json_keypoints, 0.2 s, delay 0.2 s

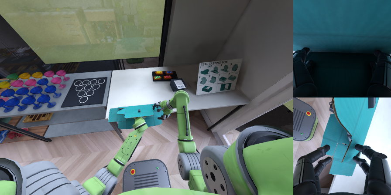R 457 -140 858, 22 37 -90, 87 34 35, 62, tips 18 -38 146, 18 40 146, -18 38 147, -18 -38 146. L 544 -1 782, 82 -1 -57, 0 100 -1, 126, tips 16 86 139, 18 -86 138, -18 -84 140, -18 85 140. Base. Head -7 52. Camera 104 -9 1501, 62 -7 -78, -12 -99 0
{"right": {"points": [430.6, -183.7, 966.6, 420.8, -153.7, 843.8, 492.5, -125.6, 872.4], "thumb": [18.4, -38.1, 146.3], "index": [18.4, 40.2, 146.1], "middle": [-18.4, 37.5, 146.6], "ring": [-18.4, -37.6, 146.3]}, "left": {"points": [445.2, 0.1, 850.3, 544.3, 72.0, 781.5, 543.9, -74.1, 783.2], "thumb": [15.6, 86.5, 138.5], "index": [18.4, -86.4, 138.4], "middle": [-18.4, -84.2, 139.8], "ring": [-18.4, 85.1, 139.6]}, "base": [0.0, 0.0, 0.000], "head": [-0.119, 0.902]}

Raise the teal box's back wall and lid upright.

{"right": {"points": [485.5, -189.1, 995.9, 472.4, -156.7, 875.0, 539.2, -129.1, 899.2], "thumb": [18.4, -38.2, 146.2], "index": [18.4, 34.7, 146.1], "ring": [-18.4, -37.6, 146.7]}, "left": {"points": [443.8, 1.7, 839.4, 542.3, 74.3, 770.5, 541.5, -71.8, 770.1], "thumb": [18.6, 86.0, 138.9], "index": [18.4, -86.5, 139.4], "middle": [-18.4, -86.1, 139.1], "ring": [-18.4, 86.4, 138.4]}, "head": [-0.117, 0.901]}
